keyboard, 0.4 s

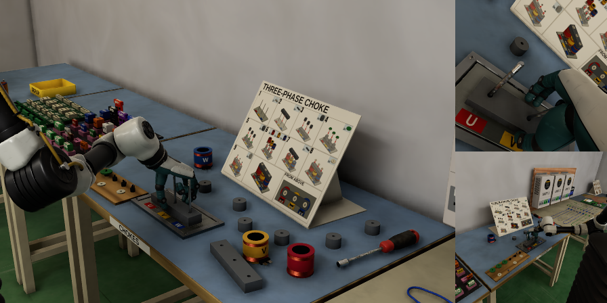R -135 632 1330, 0 100 -1, 81 1 59, 46, tips 15 17 124, 23 77 125, 6 77 125, -10 40 66, -22 39 60. Base. Camera 663, 0 35 94, 100 1 0

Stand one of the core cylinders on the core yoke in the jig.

> r65 z3
